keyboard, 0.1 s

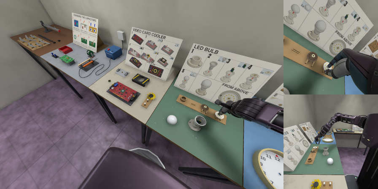R 417 458 225, -1 100 0, 69 1 72, 1, tips 13 29 105, 13 49 106, 6 36 61, -8 33 53, -18 33 48. Base. Camera 548, 0 80 60, 100 0 0

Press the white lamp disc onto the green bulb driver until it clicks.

> d13 f7 w4
